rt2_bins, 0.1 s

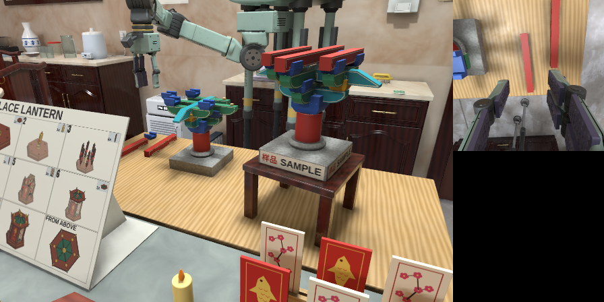R 745 28 239, 0 0 -100, 32 -95 0, 47. Base. Camera 1240 942 421, -62 -68 -39, -74 68 -2

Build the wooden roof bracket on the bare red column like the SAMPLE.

0 124 114 116 128 129 127 155 128 128 128
